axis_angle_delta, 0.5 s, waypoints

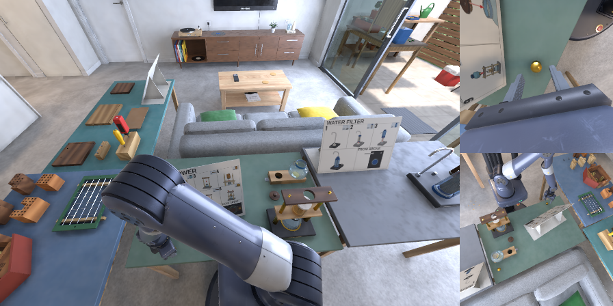R 214 382 53, 0 0 -100, -83 -55 0, 54. Base. Camera 18 149 845, 66 -5 -75, -8 -100 0

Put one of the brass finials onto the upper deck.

position: 0.1 -0.1 -3.8; rotation: 0.85 -0.12 -0.52 0.4; gripper: 4.8
base: 0.0 0.0 0.0
